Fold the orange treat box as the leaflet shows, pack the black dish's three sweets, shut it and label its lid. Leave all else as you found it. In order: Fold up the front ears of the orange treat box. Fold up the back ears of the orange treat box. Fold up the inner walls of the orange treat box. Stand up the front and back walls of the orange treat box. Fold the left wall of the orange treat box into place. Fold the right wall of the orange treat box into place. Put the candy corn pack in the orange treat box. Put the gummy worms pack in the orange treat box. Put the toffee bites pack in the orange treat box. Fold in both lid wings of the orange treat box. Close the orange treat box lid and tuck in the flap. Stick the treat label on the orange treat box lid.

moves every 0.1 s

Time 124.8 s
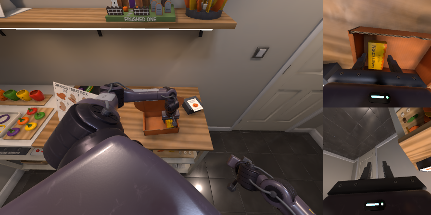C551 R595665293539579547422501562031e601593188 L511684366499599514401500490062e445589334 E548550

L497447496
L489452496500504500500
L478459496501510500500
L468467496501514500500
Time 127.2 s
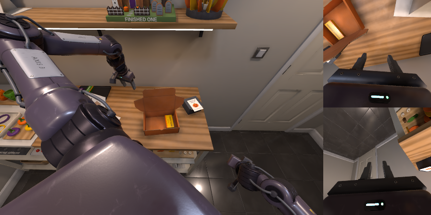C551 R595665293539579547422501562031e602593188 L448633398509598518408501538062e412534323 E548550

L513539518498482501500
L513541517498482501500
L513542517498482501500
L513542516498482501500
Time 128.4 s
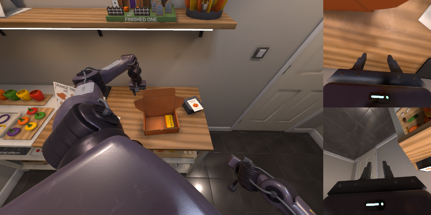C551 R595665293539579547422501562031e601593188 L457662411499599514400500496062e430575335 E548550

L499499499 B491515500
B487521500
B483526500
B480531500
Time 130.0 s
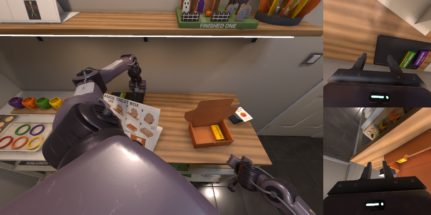C551 R595665293539579547422501562031e598593188 L457663411499599514400500496062e427575336 E548550

B466554500
B468551500
B469548500
B471545500
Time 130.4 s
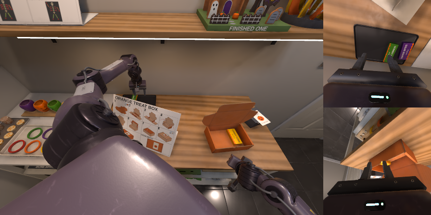C551 R595665293539579547422501562031e602593187 L458663411500599514400500496062e431575335 E548550

B474541500
B477536500
B480531500
B483526500
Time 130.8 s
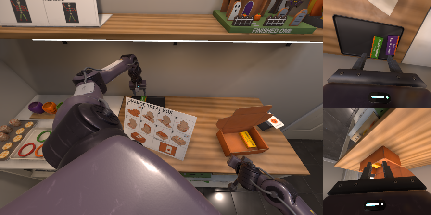C551 R596665293539579547422501562031e601593188 L458663411500599514400500496062e430575335 E548550

B486521500
B490516500
B494510500
hold
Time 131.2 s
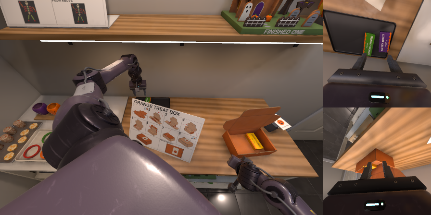C551 R596665293539579547422501562031e603593187 L458663411500599514400500496062e432575335 E548550

hold
hold
hold
hold
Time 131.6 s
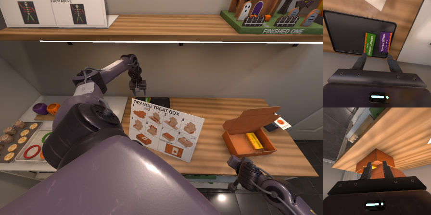C551 R595665293539579547422501562031e601593188 L457662411499599514400500496062e430575335 E548550

hold
hold
hold
hold
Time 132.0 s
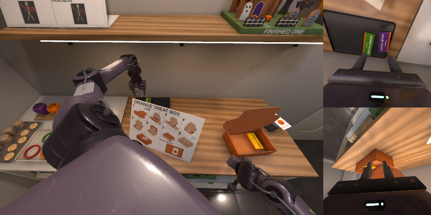C551 R595665293539579547422501562031e602593187 L457663411499599514400500496062e431575335 E548550

hold
L509516498500504500496
L518533498500507500500
L523540498500509500500
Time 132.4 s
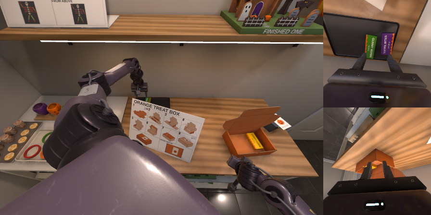C551 R595665293539579547422501562031e602593188 L461670411500599513400500501062e435579336 E548550

L521540498501509500500
L515539498501506500500
R499499498 L508536498
L502528497
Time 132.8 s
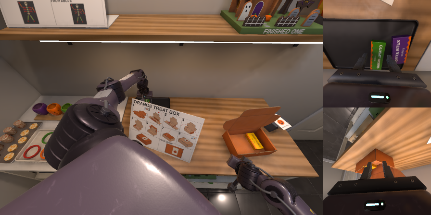C551 R595665293539579547422501562031e601593187 L468688411502599513400500510058e448587336 E548550

L500519497
L499508498501500500497
hold
L499498497500500500497
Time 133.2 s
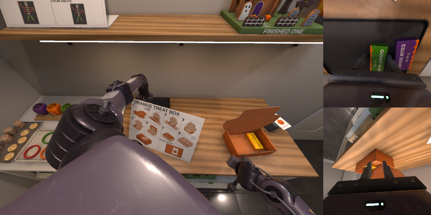C551 R595665293539579547422501562031e601593187 L468693411502599514401500510056e454589336 E548550

L500498497500500500496
hold
L500498497500500500496
hold
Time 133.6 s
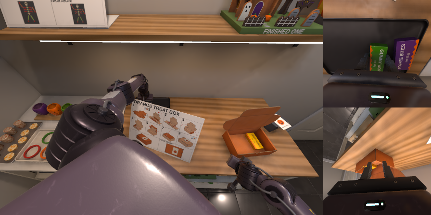C551 R595665293539579547422501562031e601593188 L468693412502599514401500510048e456589337 E548550

L500497496500500500496
hold
L499497497501500500496
hold
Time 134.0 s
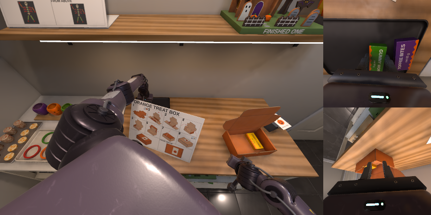C551 R595665293539579547422501562031e601593187 L468693411502599514401500510044e454589336 E548550

L500498497500500500496
hold
hold
hold
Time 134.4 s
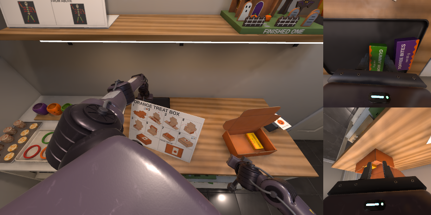C551 R595665293539579547422501562031e601593187 L468693412502599514401500510044e455589336 E548550

hold
hold
hold
L499481497
L499464497
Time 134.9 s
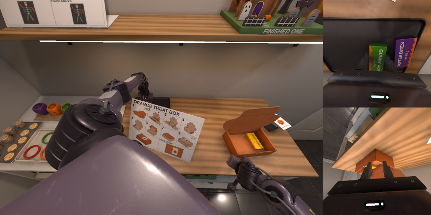C551 R594665293539579547422501562031e601593187 L467688412501599514401500510044e451588336 E548550

L493456496500498500500
L486454496500495500500
L479453497500492500500
L475454498500490499500
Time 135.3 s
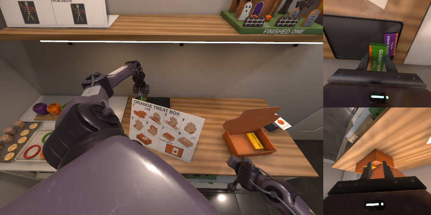C551 R595665293539579547422501562031e602593187 L462672411500599514400500503044e436580335 E548550

L478464498500491499500
L488481498
hold
hold
